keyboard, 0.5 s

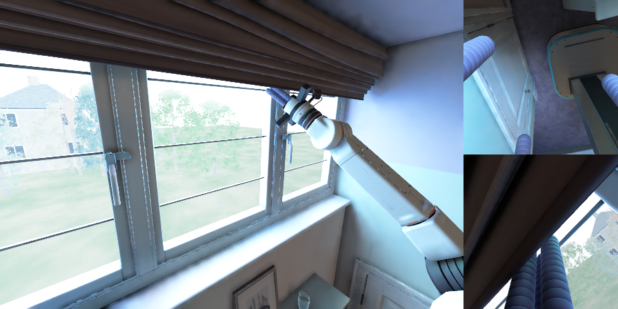R 133 -79 650, -59 -58 56, 66 5 75, 7. L -376 576 29, 0 100 -1, 83 0 56, 116. Head -34 13. Camera 1613, 0 22 97, 100 0 0

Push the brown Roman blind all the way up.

R> r12 x7
